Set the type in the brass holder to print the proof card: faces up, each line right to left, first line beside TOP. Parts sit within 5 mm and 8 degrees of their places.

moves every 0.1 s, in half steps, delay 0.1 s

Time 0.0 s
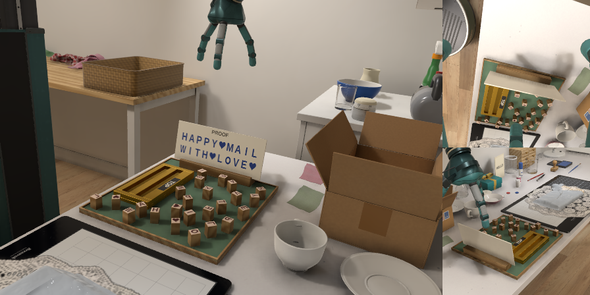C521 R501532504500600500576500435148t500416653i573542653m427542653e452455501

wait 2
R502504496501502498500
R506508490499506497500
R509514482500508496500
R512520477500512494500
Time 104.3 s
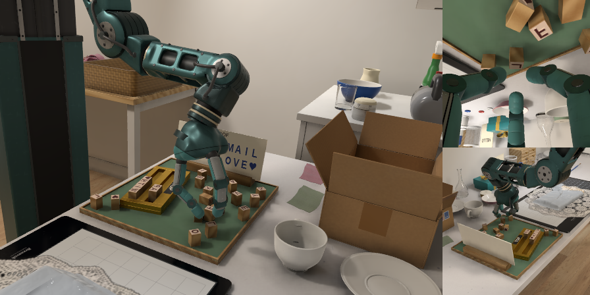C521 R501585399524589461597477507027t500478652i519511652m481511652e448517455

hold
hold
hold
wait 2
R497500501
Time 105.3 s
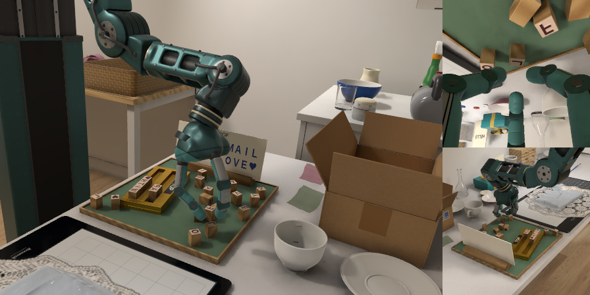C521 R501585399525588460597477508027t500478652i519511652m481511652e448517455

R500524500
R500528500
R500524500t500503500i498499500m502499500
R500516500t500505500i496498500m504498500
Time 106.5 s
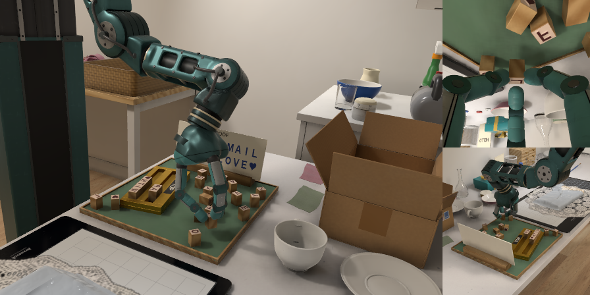C521 R500584401525589462596472498014t500483652i516509652m491505649e446518455

R474482531535566473500
R471496534539574468500
R469500533538574466500
R468500535537576468500
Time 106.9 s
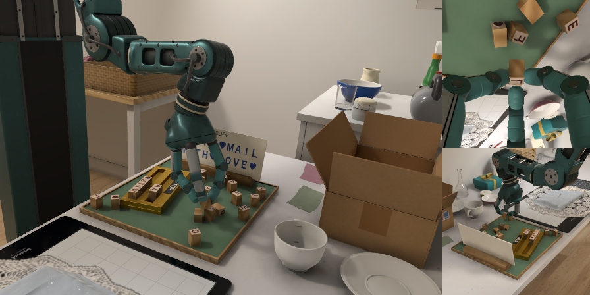C521 R494582408529592472572460444013t500483652i516509652m491505648e438521454

R470500535537576472500
R470500535541576478500
R471500534547576487500
R474500532550574495500
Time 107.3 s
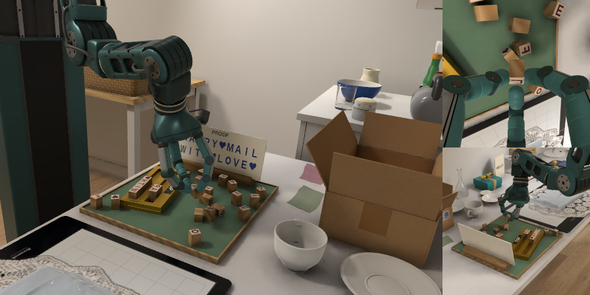C521 R488581416531594483522476406013t500483652i516509652m491505648e429524457

R474500531550574499500
R471502534549576501500
R470500535546578499500
R470500535543578500500
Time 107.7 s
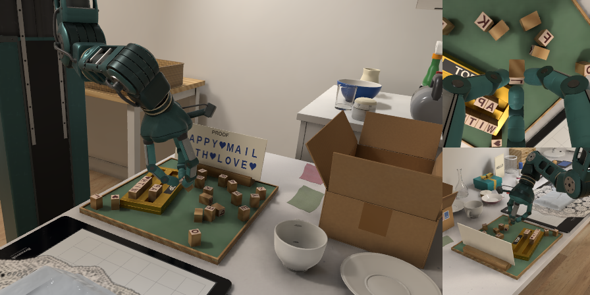C521 R482582423527596501467511406013t500483652i516509652m491505648e422526460

R470500535542580504500
R471500534540580508500
R471502534541578510500
R470502535542578513500
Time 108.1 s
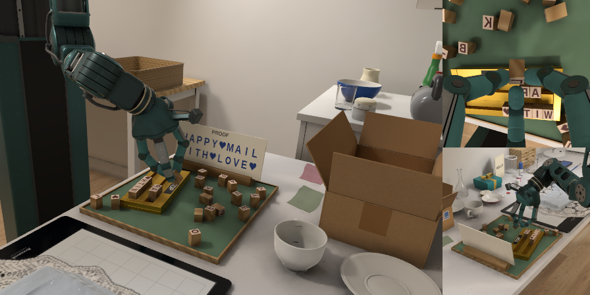C521 R476582431527595515421531448013t500483652i516509652m491505648e414527470

R470500535541578515500
R470500535540578519500
R470502535541576521500
R470502535542574524500
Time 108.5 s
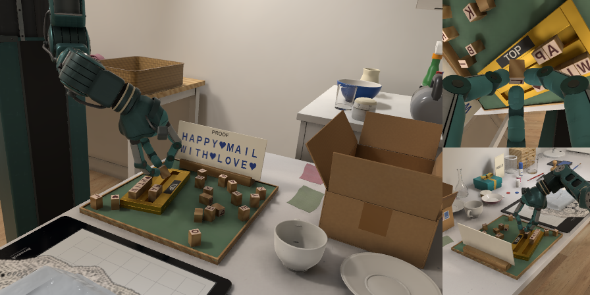C521 R469582439528592529404526509013t500483652i516509652m491505648e408527483

R473500534541572526500
R478500528533560524500
R483500521525546519500
R490500513515526511500
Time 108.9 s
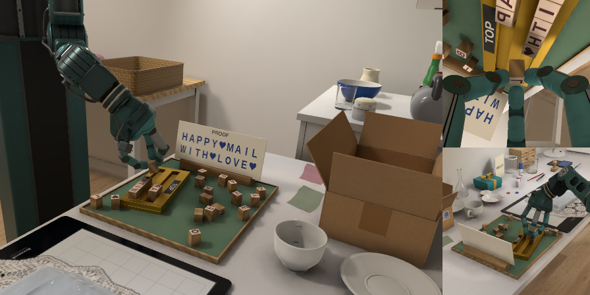C521 R464582445528588539416503555013t500483652i516509652m491505648e404526491

R498500506505508504500
hold
hold
R499514493502500501500
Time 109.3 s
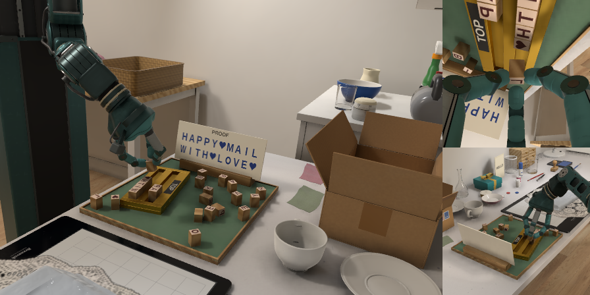C521 R464582446528587540418500558013t500483652i516509652m491505648e403526491

R496526488502502501500
R498526488
R499520493500502500500
R499512497
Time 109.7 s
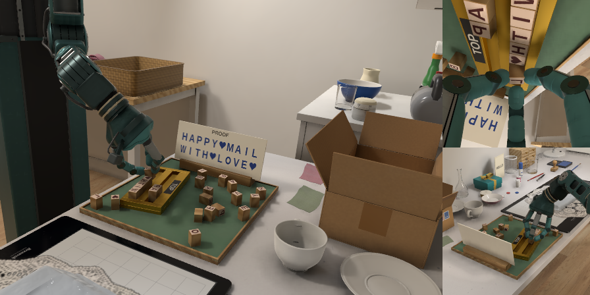C521 R464587444528587540419499559013t500483652i516509652m491505648e405526490

R496506500
R495502502
R497502503500500504500
R503504499504500517500
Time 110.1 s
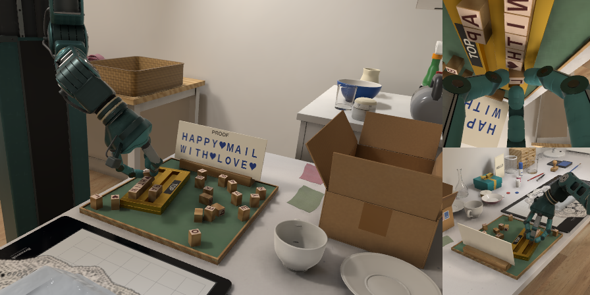C521 R463587444528587540419498559013t500483652i516509652m491505648e405526490

R510506497508500529500
R512504496507500531500
R510502496505500526500
R506500496503500514500
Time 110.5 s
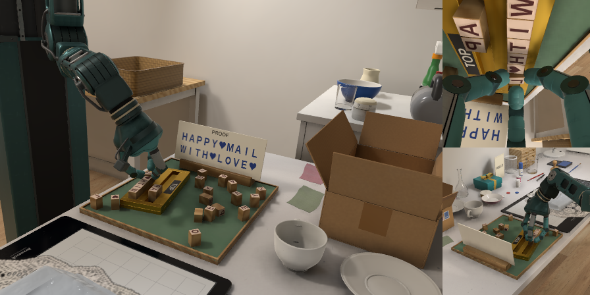C521 R465588443510589544422479559013t500484652i516509652m491505648e407527482

hold
hold
R500500500500500500500t500504498i494496497
Rt500501499i498499499
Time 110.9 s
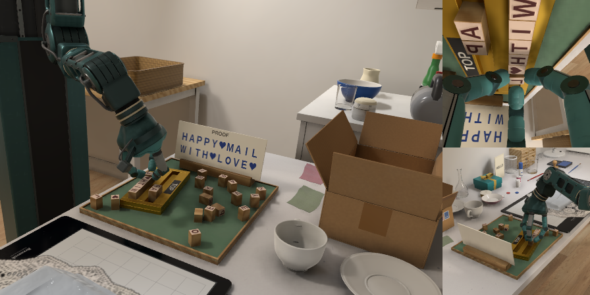C521 R465588443508589545422477559013t500483652i516509652m491505648e408527481

Rt500499500i501500500
R500500500499502502500t500499500i501501500m499501500
Rt500499500m498501500
hold
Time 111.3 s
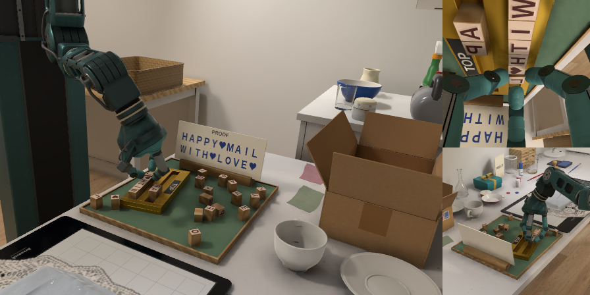C521 R465588443508589545423477559017t500481652i517510652m490506648e407527481

R500500500
hold
hold
hold
R500494500
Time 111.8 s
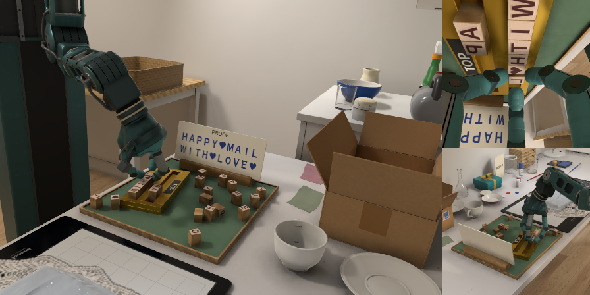C521 R465589443508589545423477559018t500481652i517510652m489506648e407527481

R500486500t500499500i501501500m499501500
R498478499
R500474496499496497500
R512482481489484491500t500499500m497502502
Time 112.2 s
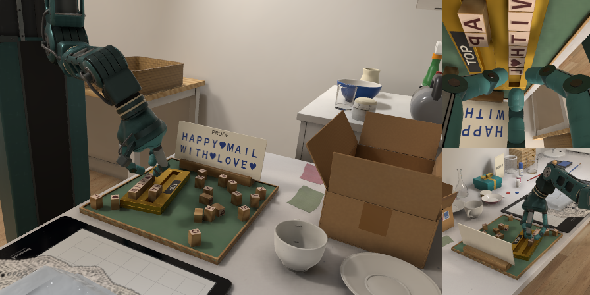C521 R465584443508589544422478559020t500480652i518511652m488507648e407527481

R526492463477468482500t500499500m495503503
R535498452470454479500t500498500m495503503
R539498442463446479500m496502502
R540500441461444480500m497502501
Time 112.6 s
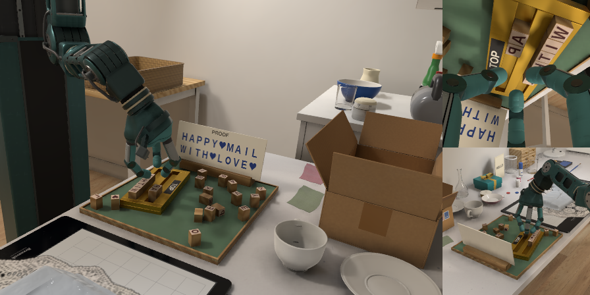C521 R471583433509596527406500534025t500478652i518511652m483510652e411528477

R538500440460444481500
R538500440459442485500
R540500439459440490500
R540500439457440493500
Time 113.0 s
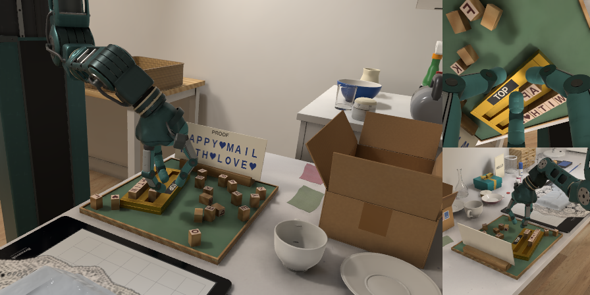C521 R480584419514599503402514489026t500478652i519511652m481511652e416527469

R540500441458442498500
R540500441456442501500
R540500441456442506500
R538500440455444510500
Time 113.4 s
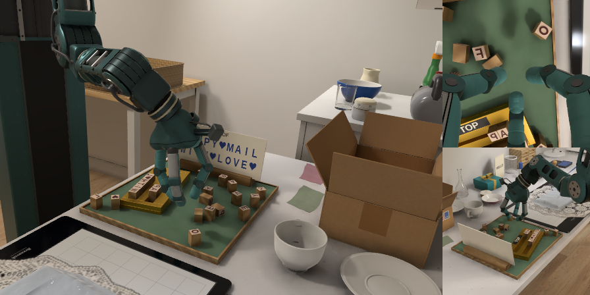C521 R489584405517596478416502446027t500478652i519511652m481511652e423526461

R539500442457446510500
R532506453465456512500
R523510466474468511500
R512506481485484505500
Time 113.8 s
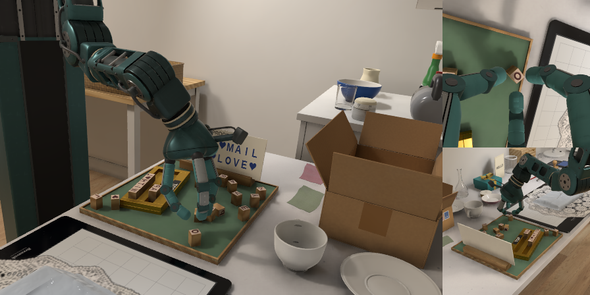C521 R495585395520589459439479424027t500478652i519511652m481511652e430523454

hold
R500500500500500500500
hold
R500500500
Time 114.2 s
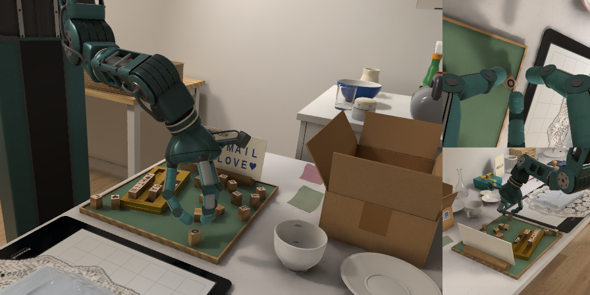C521 R496585394520588458441477423027t500478652i519511652m481511652e430523454

R499502497500498500500
R492510493500492500500
R488518487500486500500
R491526490500490500500
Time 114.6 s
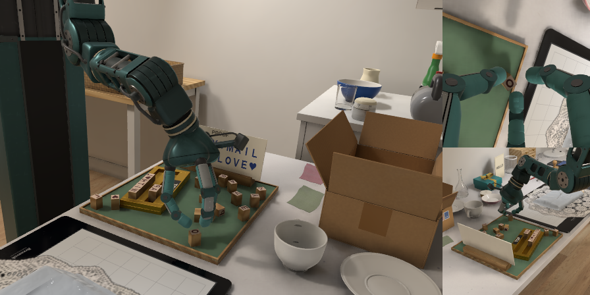C521 R495587392523588459445477420027t500478652i519511652m481511652e430522452

R497528497500496500500t500502500i498499500m502499500
R498520499t500504500i496498500m504498500
R500508500
Rt500504500i496498500m504498500
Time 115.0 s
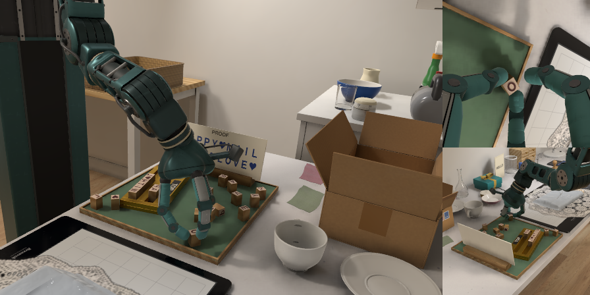C521 R494591392523588459447477419021t500481652i516509652m484509652e431522451

R498500504t500501500i498499499m502499499
R499492502t500504498i495497497m506497497
R498480504t500505497i494496496m508495495
R492460519501506503500m507496496
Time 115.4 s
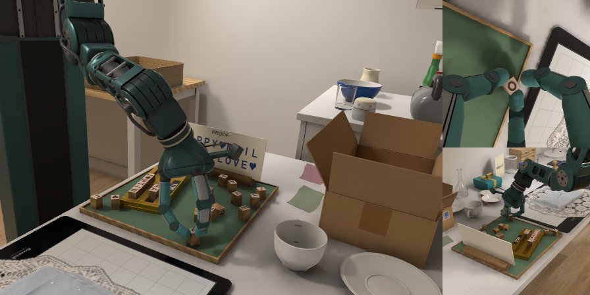C521 R494589392523588459446477419015t500482652i511506650m485509652e430522452

R482448538502514505500t500506498i496498499m507496497
R468460567504526510500
R458484593505536513500
R453496604503540514500
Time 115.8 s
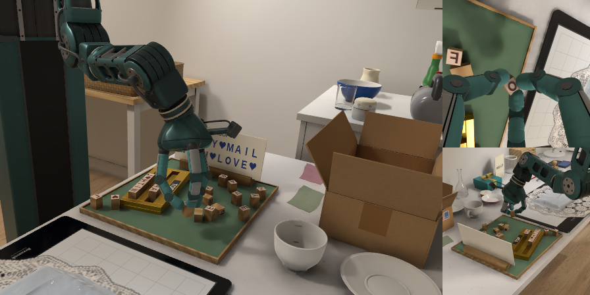C521 R488582406510591459435475429012t500482652i507504649m485509652e423526463

R453500604503540514500
R453502604500540515500
R453502604498542514500
R450500605496542516500
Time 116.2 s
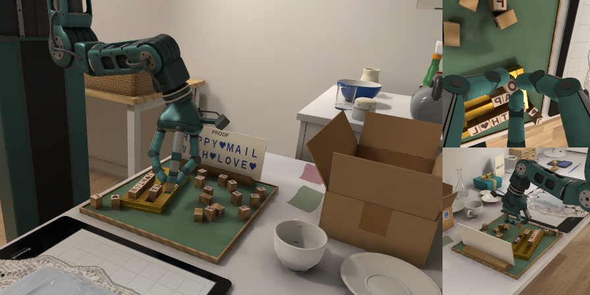C521 R477582428488590459420467451012t500482652i507504649m485509652e412528475

R452500601494538515500
R461502584495532511500
R472502562496526509500
R486502535498514506500
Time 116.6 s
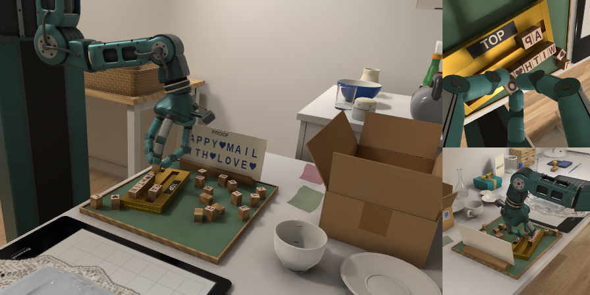C521 R468581446470587460414458472012t500482652i507504649m485509652e405527476

hold
hold
hold
R498514495
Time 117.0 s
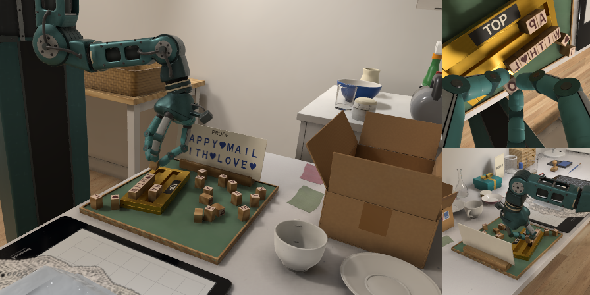C521 R467582448469586460414457474012t500482652i507504649m485509652e405527476

R497526492502498501500
R497526492
R500520496501498498500
R502512496
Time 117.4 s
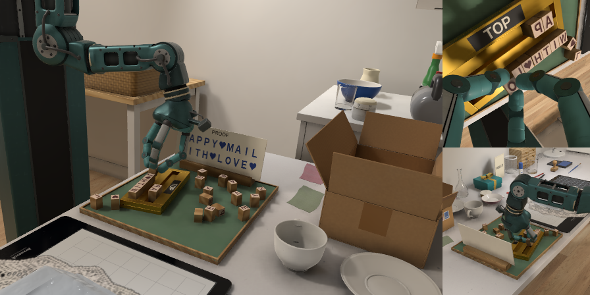C521 R467587446469587461414457473012t500482652i507504649m485509652e404527477

R503506499
R504502500
R504502500498500495500
R497504501496500483500
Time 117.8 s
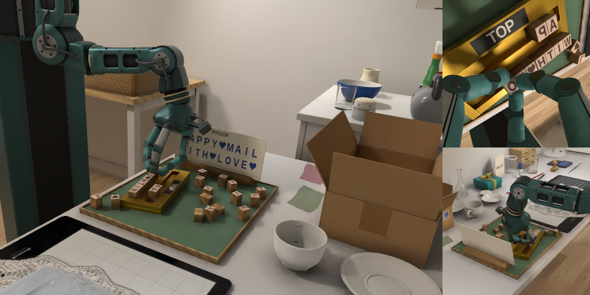C521 R468588446471587460413459473012t500482652i507504649m485509652e404527477

R488506502494500472500
R487508501493500469500
R487510499494500474500
R492506499495500485500
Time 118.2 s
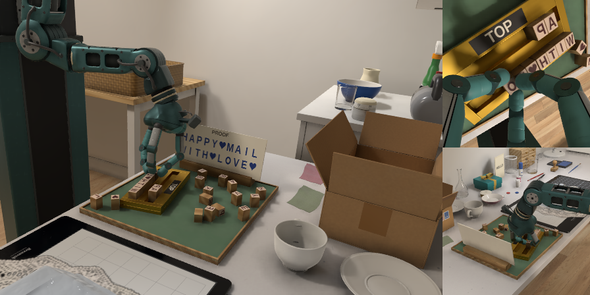C521 R466589446489589456406476474012t500482652i507504648m485509652e392525479

hold
hold
hold
R500500500500500500500
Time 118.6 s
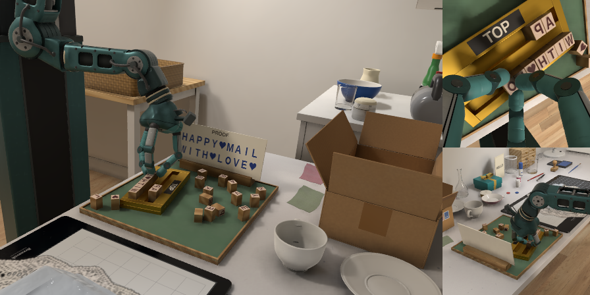C521 R466589446491589455406477475012t500482652i507504648m485509652e390525479

hold
hold
hold
R500502500m506496498
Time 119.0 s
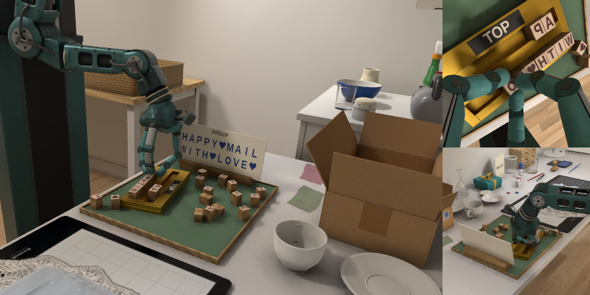C521 R466589446491589455406478475012t500482652i507504649m485509652e390525479

R500504500t500502499m502498499
Rt500499500m500500499
R500504500500502500500i501501500m499500499
Rt500498500i502501500m499501500
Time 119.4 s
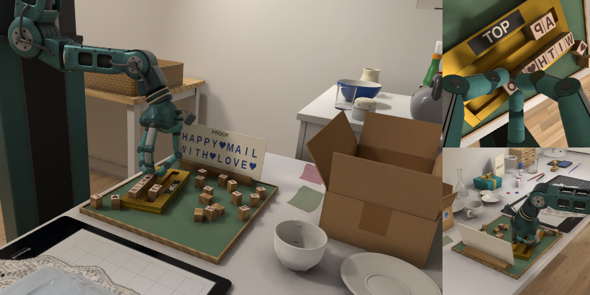C521 R466589446491589455406478475014t500481652i507504648m484509652e390525479

R498504499t500498500i503502501m498501500
Rt500498500m498501500
Ri503502501
Ri503502501
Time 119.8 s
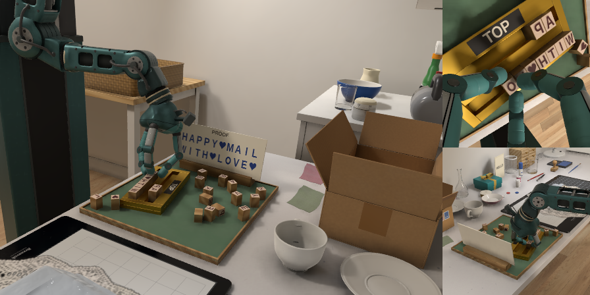C521 R465589446491589455406478476019t500479652i510506649m482510652e390525479

R500502500
hold
hold
R500494500
R500488500
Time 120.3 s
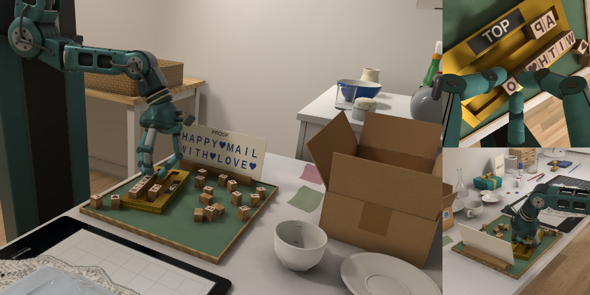C521 R465589446490589455406477476021t500479652i511507649m482511652e390525479

R501478498i504502502
R505474498502498501500i505503502
R532482490510492502500i506503502
R564494481520484504500i504502502
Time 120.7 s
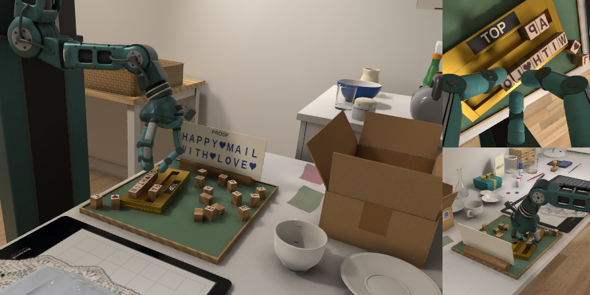C521 R466585446491589456406477474023t500479652i515509651m482511652e392525480

R589498472526478504500
R604500467531474504500i502501501
R607498466532472502500
R605498465530470500500
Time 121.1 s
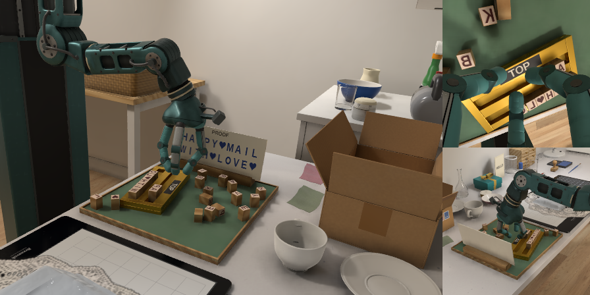C521 R486585440494596474413482454026t500479652i518511652m482511652e417527473

R605498465531470498500
R602500468529472497500
R584504474523476496500
R560508481517482496500
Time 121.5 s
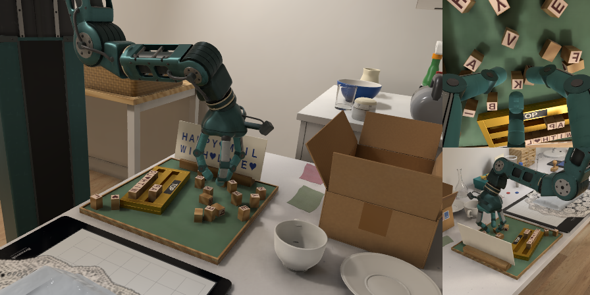C521 R508585434499600494425495434026t500479652i519511652m482511652e441520458

R530506491510492497500
hold
R497500501500500500500
hold
